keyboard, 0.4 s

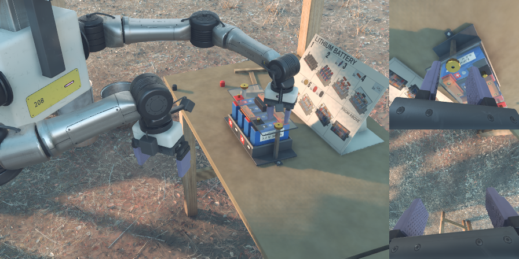R -86 625 750, 7 100 2, 88 -5 -47, 94. L 249 801 1180, 0 100 0, -92 0 39, 43. Base. Camera 1843, -2 58 81, 100 3 0

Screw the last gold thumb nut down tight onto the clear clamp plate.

L> d6 f4 w12 q19
